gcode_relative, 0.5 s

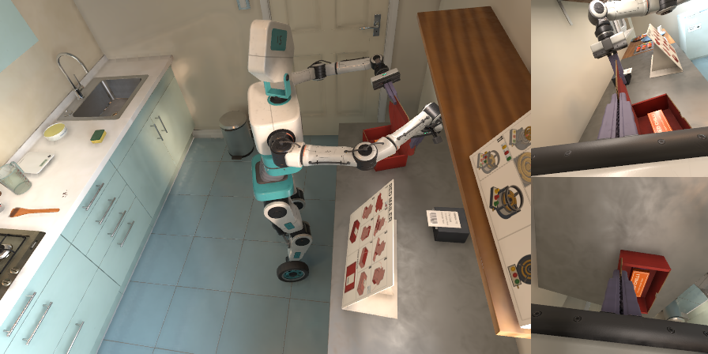R 618 -145 175, 0 34 -94, -100 -1 0, 2. L 606 79 253, 8 -97 -25, -97 -2 -23, 2. Base. Camera 65 -1202 1279, -8 67 -73, 98 -7 -17

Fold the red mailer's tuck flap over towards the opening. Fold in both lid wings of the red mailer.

T1 G91 G1 X0.0 Y0.0 Z0.0 A0.0 B0.0 C0.0 S0.0
T2 G91 G1 X-24.8 Y-0.9 Z-24.9 A1.0 B-57.3 C-0.5 S0.3
